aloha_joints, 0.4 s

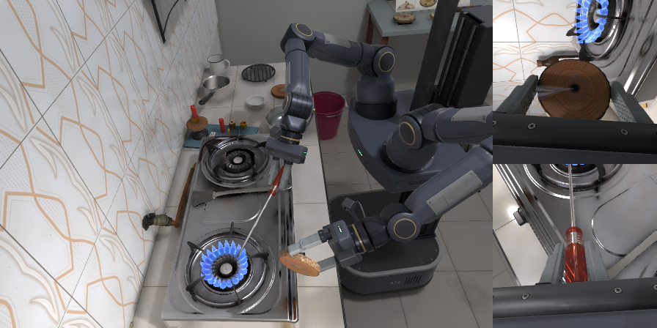R joints -19 70 52 75 97 -47 36, 503 271 196, 38 51 -78, 80 -59 0, 25. L joints 103 34 67 105 83 14 -56, 485 546 227, 94 6 -35, -35 1 -94, 92. Torso joints 479. Base. Camera 569 955 932, 1 -73 -69, -99 8 -11
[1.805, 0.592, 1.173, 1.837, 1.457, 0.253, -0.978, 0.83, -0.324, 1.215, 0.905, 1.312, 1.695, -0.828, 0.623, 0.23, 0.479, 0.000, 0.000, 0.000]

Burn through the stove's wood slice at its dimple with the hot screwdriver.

[1.806, 0.593, 1.174, 1.837, 1.457, 0.253, -0.979, 0.75, -0.323, 1.214, 0.904, 1.314, 1.694, -0.827, 0.625, 0.00, 0.480, 0.000, 0.000, 0.000]
